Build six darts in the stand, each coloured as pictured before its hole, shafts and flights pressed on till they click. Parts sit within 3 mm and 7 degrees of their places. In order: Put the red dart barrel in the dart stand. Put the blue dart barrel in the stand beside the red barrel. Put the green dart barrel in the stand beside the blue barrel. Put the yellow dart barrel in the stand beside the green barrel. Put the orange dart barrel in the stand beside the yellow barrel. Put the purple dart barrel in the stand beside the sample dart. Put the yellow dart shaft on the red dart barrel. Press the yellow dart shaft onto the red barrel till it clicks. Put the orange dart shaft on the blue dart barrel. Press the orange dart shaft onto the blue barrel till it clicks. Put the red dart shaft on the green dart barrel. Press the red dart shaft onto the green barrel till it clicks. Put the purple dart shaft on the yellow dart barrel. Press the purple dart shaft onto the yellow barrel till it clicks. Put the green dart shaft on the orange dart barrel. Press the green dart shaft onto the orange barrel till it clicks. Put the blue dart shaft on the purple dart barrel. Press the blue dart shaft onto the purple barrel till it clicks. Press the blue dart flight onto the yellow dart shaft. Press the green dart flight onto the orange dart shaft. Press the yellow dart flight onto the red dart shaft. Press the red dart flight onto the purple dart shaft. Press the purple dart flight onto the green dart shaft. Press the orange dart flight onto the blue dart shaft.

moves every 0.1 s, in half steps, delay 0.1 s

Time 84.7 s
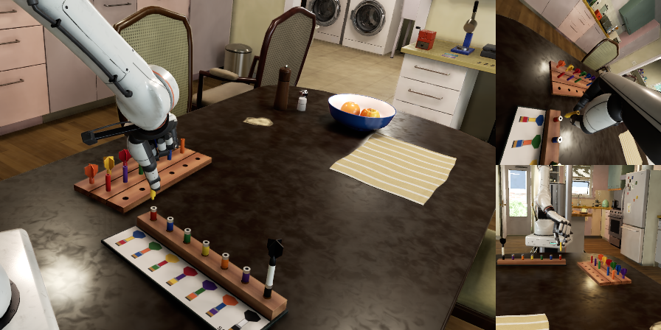C526 R458626480521597515463494593000t522553676i523581678m510564589r485561579l469559572e408497384

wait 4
R500502497
R499506496503500500500
R500510494
R503510495502498499500
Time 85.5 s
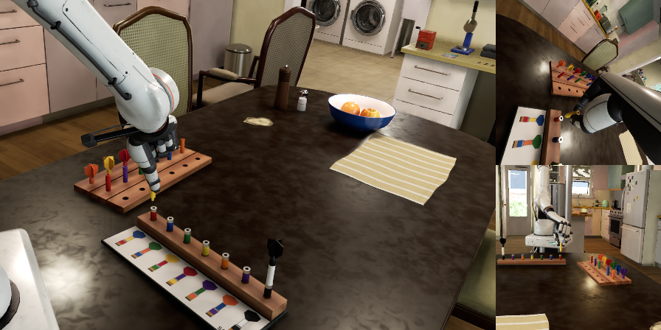C526 R457627479521596516463493592000t522553676i523581678m510564589r485561579l469559572e408497384

R502510496502498499500
R500510497
R500508497
R502506499
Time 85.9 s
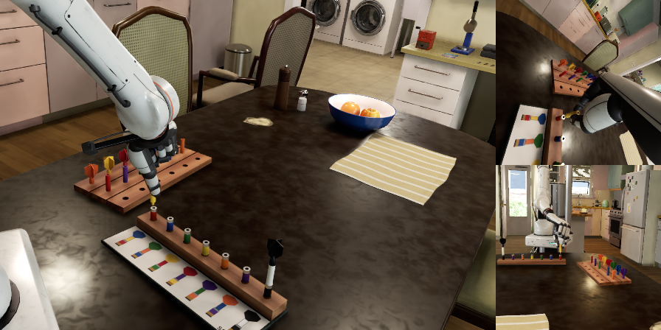C526 R458630479522596517462492592000t522553676i523581678m510564589r485561579l469559572e410498386

R502506499t500507498
R500508500
R500508500
R500508500
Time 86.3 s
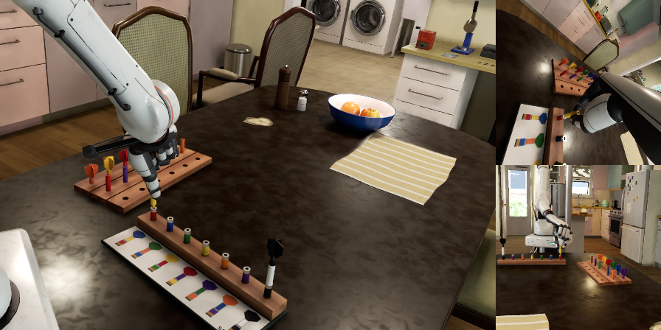C526 R458632479522596517462493592000t521553676i523581678m510564589r485561579l469559572e411498387

R500506497
R500506497
R500506497
hold
